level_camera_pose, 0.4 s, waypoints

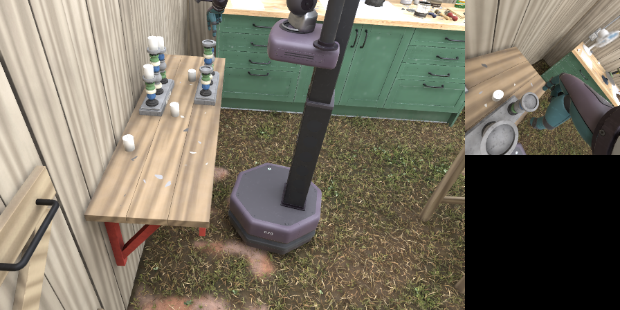R -65 559 1592, 1 100 0, -30 0 95, 48, tips 15 4 124, 15 90 125, 6 43 74, -10 40 66, -21 39 60. Base. Camera 1625, 4 64 77, 100 -6 0
R484640648501600500470500595048t500500500i500500500m500500500r500500500l500500500 B500500500

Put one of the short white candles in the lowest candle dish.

R483649651500600500463500593047
